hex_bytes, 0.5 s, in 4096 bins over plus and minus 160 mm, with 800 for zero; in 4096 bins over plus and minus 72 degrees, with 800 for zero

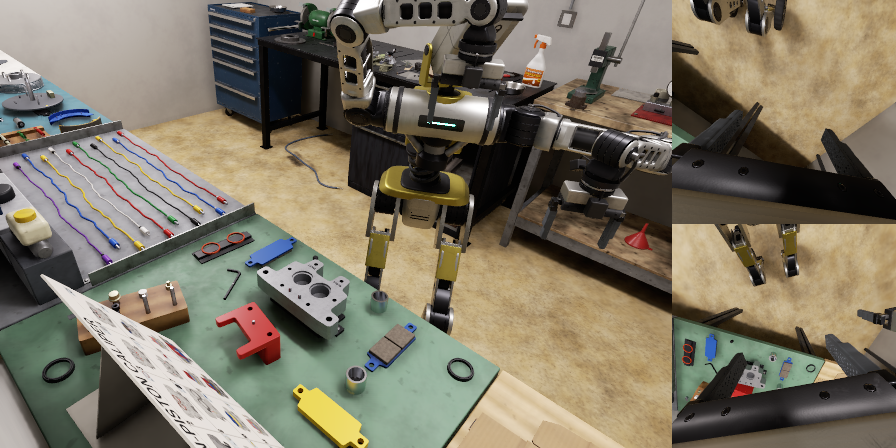R 275 298 850, 0 100 0, 98 0 -20, 110. L 547 510 751, 0 100 0, 98 0 -21, 110. Base. Camera 664, 3 56 83, 100 -6 0

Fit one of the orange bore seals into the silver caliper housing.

7FC7FC802800800800000800800800800800800000E2670C61E
